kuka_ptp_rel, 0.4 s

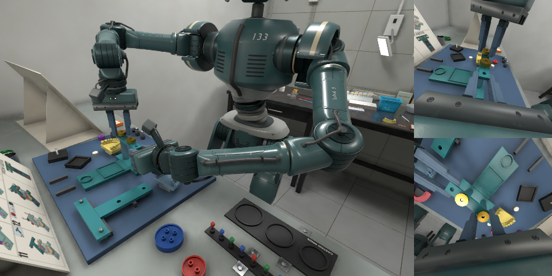R joints 98 45 -101 104 -86 83 -168, 454 -192 974, 0 0 -100, 72 -69 0, 28. L joints 61 22 -81 78 140 -42 96, 465 -104 945, -13 -96 -26, -99 13 0, 22. Torso joints 412. Base. Camera 759 342 1249, -72 -52 -46, -60 80 3

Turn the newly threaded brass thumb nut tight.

R: GRIP(0.0)
L: GRIP(0.0)
